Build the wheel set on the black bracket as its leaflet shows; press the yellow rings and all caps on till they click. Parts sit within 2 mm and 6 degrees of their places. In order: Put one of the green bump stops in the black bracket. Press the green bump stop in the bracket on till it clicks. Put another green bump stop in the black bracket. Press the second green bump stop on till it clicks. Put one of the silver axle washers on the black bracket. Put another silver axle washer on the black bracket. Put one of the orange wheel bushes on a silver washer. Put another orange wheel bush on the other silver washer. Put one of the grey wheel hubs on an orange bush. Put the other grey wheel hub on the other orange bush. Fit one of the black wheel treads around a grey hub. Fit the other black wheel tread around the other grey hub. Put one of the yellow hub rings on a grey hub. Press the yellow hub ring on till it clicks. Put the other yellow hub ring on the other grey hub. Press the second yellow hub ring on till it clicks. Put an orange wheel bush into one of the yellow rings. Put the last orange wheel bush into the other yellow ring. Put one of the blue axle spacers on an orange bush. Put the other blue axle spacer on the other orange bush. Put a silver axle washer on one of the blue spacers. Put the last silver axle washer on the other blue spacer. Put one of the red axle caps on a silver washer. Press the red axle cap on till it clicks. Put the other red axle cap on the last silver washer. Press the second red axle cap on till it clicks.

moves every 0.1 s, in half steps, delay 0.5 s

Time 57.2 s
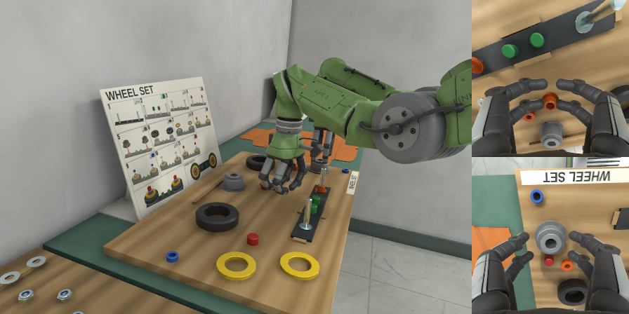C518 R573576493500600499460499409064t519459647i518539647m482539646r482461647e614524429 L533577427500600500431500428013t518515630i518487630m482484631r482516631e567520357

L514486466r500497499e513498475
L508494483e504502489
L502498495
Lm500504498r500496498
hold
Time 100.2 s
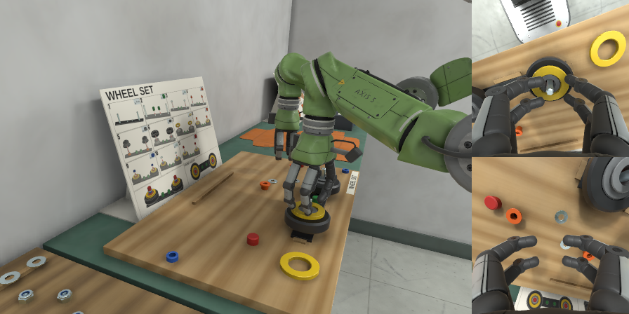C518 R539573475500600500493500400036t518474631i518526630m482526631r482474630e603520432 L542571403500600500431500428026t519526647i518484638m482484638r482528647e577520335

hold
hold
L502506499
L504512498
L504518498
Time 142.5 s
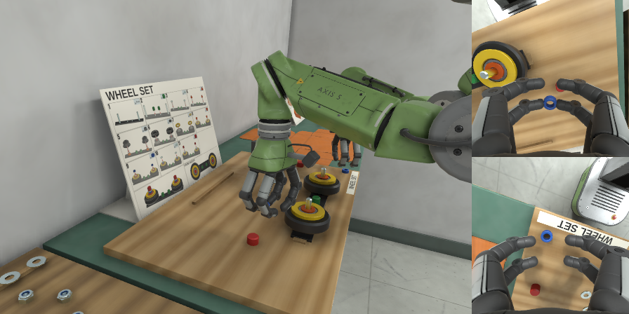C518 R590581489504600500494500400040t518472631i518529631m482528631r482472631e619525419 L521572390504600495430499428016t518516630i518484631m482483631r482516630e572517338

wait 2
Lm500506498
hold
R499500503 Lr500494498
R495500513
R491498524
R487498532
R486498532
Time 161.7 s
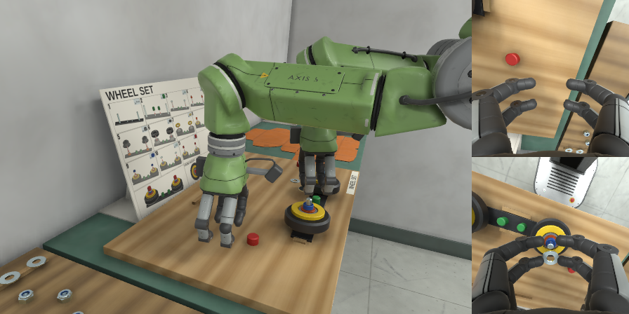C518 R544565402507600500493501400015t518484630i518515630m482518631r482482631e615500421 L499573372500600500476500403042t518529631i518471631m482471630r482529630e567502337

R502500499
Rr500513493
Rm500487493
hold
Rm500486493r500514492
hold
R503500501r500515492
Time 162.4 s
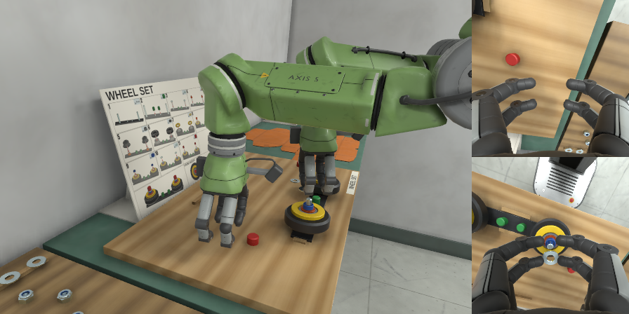C518 R544565402507600500493500400015t518484630i518515630m482518631r482482631e615500421 L499573372500600500476500403042t518529631i518471631m482471630r482529630e567502337

Rm500485492
hold
Rr500516491
Rm500484491
R504502500
R509508501m500483491r500517490
R513514499
R513516499
R511516500m500482490r500518490
R506518499
R502520499
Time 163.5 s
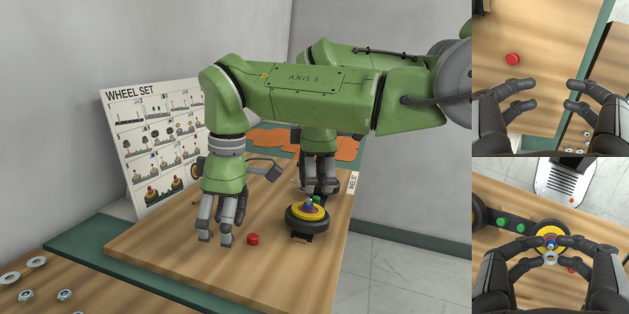C518 R545566402507600500493500400015t518484630i518515630m482518631r482482631e615500421 L499573372500600500476500403042t518529631i518471631m482471630r482529630e567502337

R502520499m500481489r500519489
R502514499
hold
Rm500480489r500520489
Rr500520488
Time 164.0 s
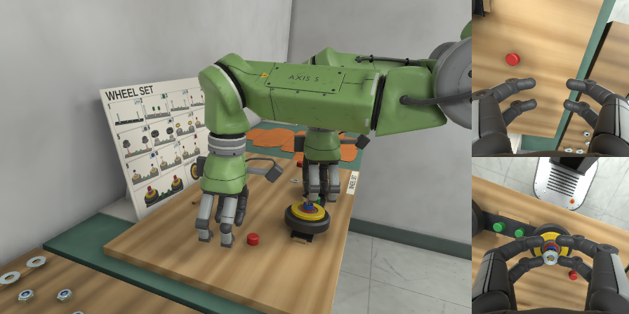C518 R547571402507600500493500400015t518484630i518515630m482518631r482482631e617502421 L499573372500600500476500403042t518529631i518471631m482471630r482529630e567502337

Rm500479488
Rt500493500i500507500m500485489r500514489
Rt500488501i500512501m500491491r500509491 L503496501
R503498501m500493491r500507491
Rt500495500i500506500m500494493r500506493
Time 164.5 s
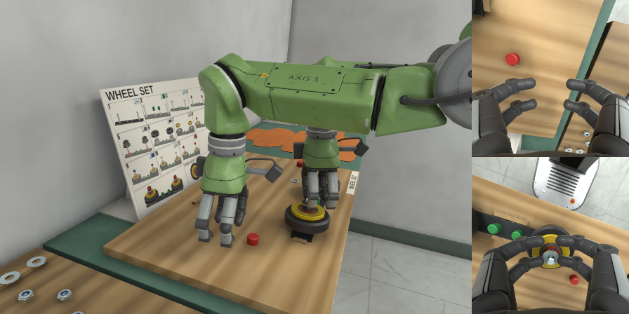C518 R547573402507600500493500400015t518484630i518515630m482518631r482482631e617503421 L499573372500600500476500403042t518529631i518471631m482471630r482529630e567502337

Rm500495495r500504495 L508500503
Rm500496497r500503497 L515504509
R502490504500504500500m500498498r500502499 L523508518
R502476510500508500500m500499499r500501500 L533508525
R503468533500516500500m500500499r500498502 L539508531
R506470565500526500500m500504502r500493504 L544510537
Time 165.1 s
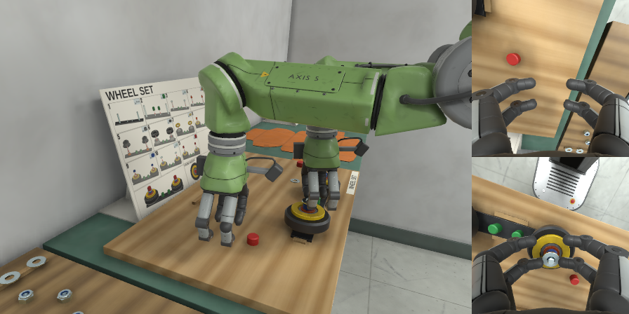C518 R547573402507600499493500400037t518473631i518526631m482519627r482481627e617503421 L499573373500600500476500403042t518529631i518471631m482471630r482529630e567502337

R508478588500532500500m500507504r500492504 L547514539
R510490600500536500500m500507504r500493503 L545516535
R510500605500536500500r500496502 L539520529
R509504607503536501500 L529520522
R508504605503536501500m500501501 L520520515
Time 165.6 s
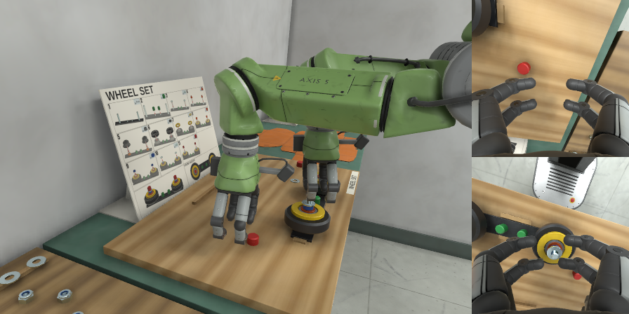C518 R547568407507600499484500401037t518473631i518527631m482519626r482481626e619500422 L506575379500600500476500403042t518529631i518471631m482471630r482529630e571502337

R508506605502536499500 L512520508
R508514605502538499500 L506516504
R509524603502538499500
R508540590504536498500 L502500499
R506556569504532500500
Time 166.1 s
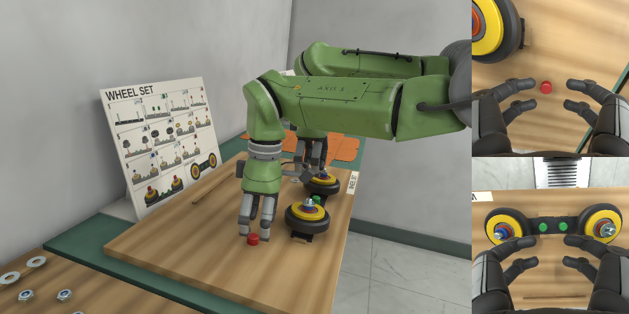C518 R549567432506600496456499410037t518473631i518527631m482527630r482473630e621500421 L516580387500600499476499403042t518529631i518471631m482471630r482529630e573503337

R504560544503526501500
R502548519503516501500
R502530504503508501500
R501512497
R501502497
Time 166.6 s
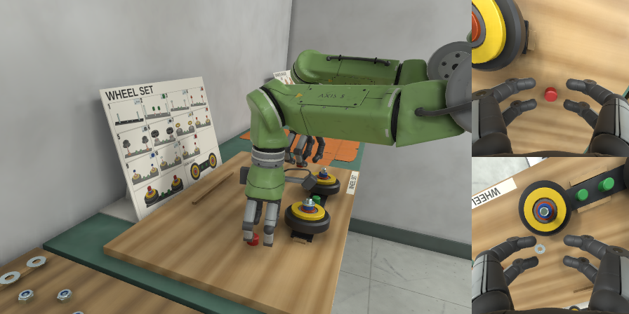C518 R551572459505600494428499430037t518473631i518527631m482527631r482473631e614502424 L517583388500600500476500403042t518529631i518471631m482471630r482529630e573504337

hold
hold
hold
hold
hold
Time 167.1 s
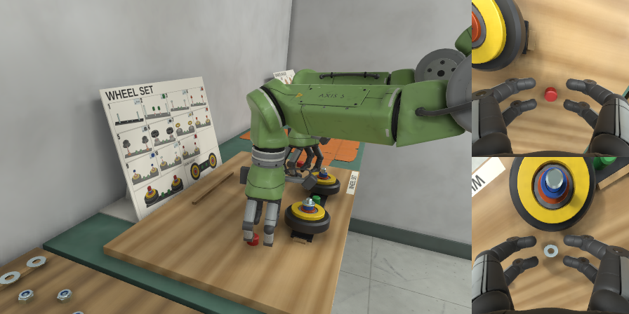C518 R551583465504600494419500441037t518473631i518527631m482527631r482473631e611505426 L517583388500600500476500403042t518529631i518471631m482471630r482529630e573504337

R502512499t500502499i500498499m500498499r500502499
R502526499t500506498i500492497m500491497r500509497
R502530499t500501499i500498499m500498499r500502499
R502524499t500505498i500492497m500492497r500508497
R502514499t500499502i500503502m500502502r500497502
Ri500503502
Rm500504502
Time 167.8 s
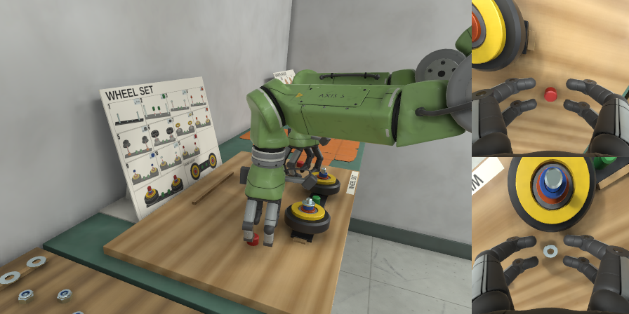C518 R551585465504600494419500441035t518474630i518526630m482526630r482474630e611506427 L517583388500600500476500403042t518529631i518471631m482471630r482529630e573504337

Rm500504502
Rm500504502r500497502
Rr500496501e502512499 Le500498500
Rm500504502r500496502
Rt500503499i500498500m500501501r500499501
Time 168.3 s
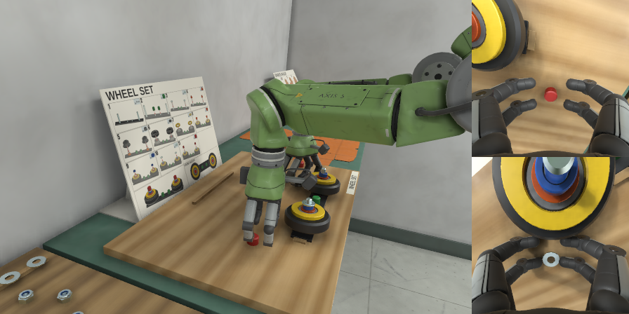C518 R551589465504600494419500441031t518477631i518523630m482522630r482478629e611507427 L517583388500600500476500403042t518529631i518471631m482471630r482529630e573504337

R501502497t500506499i500495500m500496501r500504501
hold
Ri500495500m500495500
R502504499t500502500i500495500m500495500r500505500
Rm500496500r500505500
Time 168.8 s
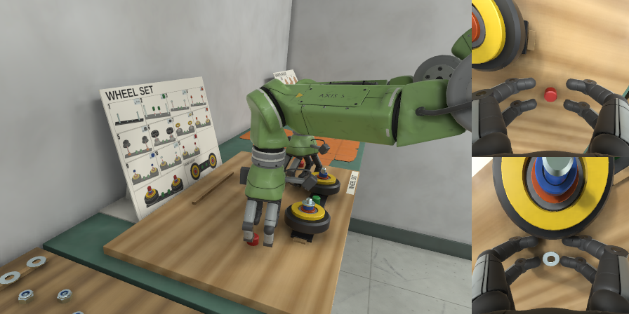C518 R551589465504600495419500441032t518476631i518524630m482523630r482476630e611508426 L517583388500600500476500403042t518529631i518471631m482471630r482529630e573504337

Rt500502500
Rt500499499i500498499m500497499r500502499
Rt500501499i500496498m500495498r500505498
Ri500496498
Rt500503499i500495498m500493498r500507498
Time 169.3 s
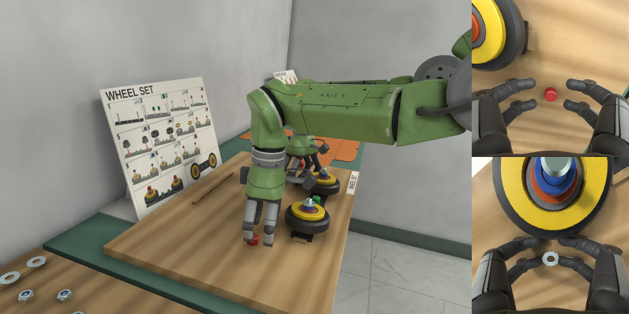C518 R551589465504600495419500441020t518482630i518518630m482519630r482479630e611508426 L517583388500600500476500403042t518529631i518471631m482471630r482529630e573504337

Ri500496498m500492497r500508497
Rt500502499i500496498m500491497r500509497
R502496499t500502499m500490496r500510496
R502486499i500497499
R501466497500494500500t500498502i500507503m500498500r500504500
R503448497500488500500i500508504
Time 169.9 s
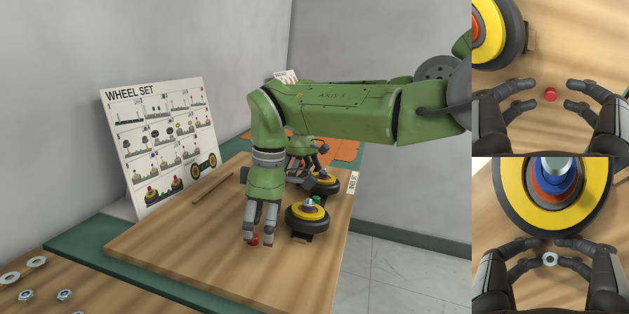C518 R551589465504600495419500441012t518484629i518512629m482518630r482480630e611508427 L517583388500600500476500403042t518529631i518471631m482471630r482529630e573504337

R510434487500478500500m500497500r500505500
R517424478500468500500
R528428464499464498500m500496499r500505499
R536438452499462498500
R543454444499464498500m500495498r500505498
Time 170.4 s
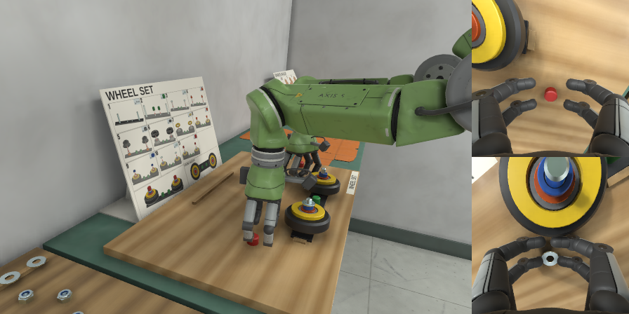C518 R551586465504600495420500440007t518486628i518509627m482518631r482481630e612507426 L517583388500600500476500403042t518529631i518471631m482471630r482529630e573504337

R545468442499466498500m500494498r500506498
R536486452497472499500m500494497
R525502467497480499500m500493497r500506497
R513510484500490500500
R505508496500496500500m500492496r500507496
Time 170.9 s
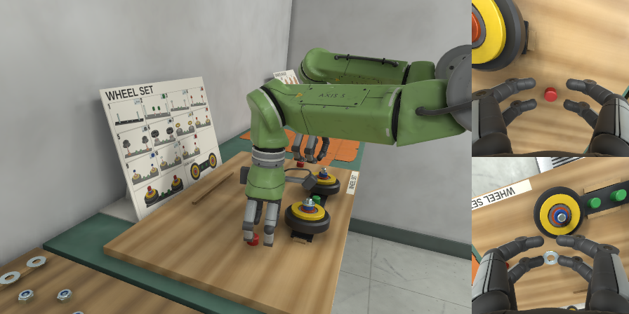C518 R557568458505600496440500420016t518484630i518516631m482519632r482482632e620502421 L517583388500600500476500403042t518529631i518471631m482471630r482529630e573504337

R500502500
R500498500
Rm500491495r500508495
hold
Rm500490495
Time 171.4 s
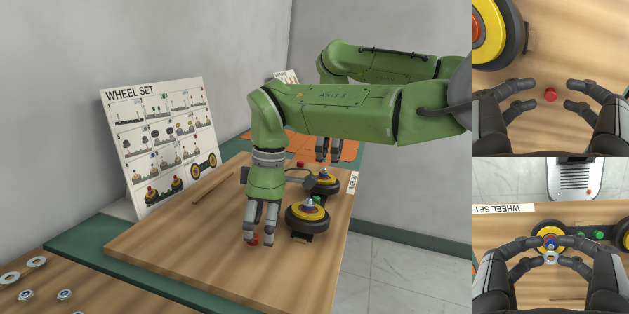C518 R565565447506600498459500409016t518484630i518516631m482519632r482482632e630500416 L517583388500600500476500403042t518529631i518471631m482471630r482529630e573504337

R502500499r500509495
Rm500490494
Rm500489494r500510494
hold
R503506497m500489494r500511494
R507514495
R508516494m500488493r500512494
